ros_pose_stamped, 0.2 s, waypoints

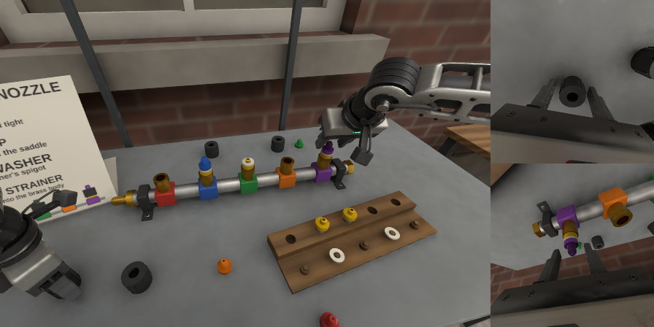R 530 -242 950, 52 0 -85, 0 100 0, 45. L 302 304 841, 0 0 -100, -59 -81 0, 60. Base. Camera 124 -7 1247, 76 -6 -65, -8 -100 0
right_pose: {position: {x: 0.5299, y: -0.2422, z: 0.9501}, orientation: {x: -0.001, y: 0.962, z: 0.000, w: 0.272}}
right_gripper: {position: 0.0447}
left_pose: {position: {x: 0.3024, y: 0.3039, z: 0.8406}, orientation: {x: -0.951, y: 0.309, z: 0.000, w: 0.001}}
left_gripper: {position: 0.0603}
base: {forward: 0.0000, left: 0.0000, turn_left: 0.000}

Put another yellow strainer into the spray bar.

right_pose: {position: {x: 0.5299, y: -0.2422, z: 0.9541}, orientation: {x: 0.000, y: 0.963, z: 0.001, w: 0.270}}
left_pose: {position: {x: 0.3024, y: 0.3039, z: 0.8406}, orientation: {x: -0.949, y: 0.316, z: 0.000, w: 0.000}}
base: {forward: -0.0005, left: -0.0001, turn_left: 0.000}
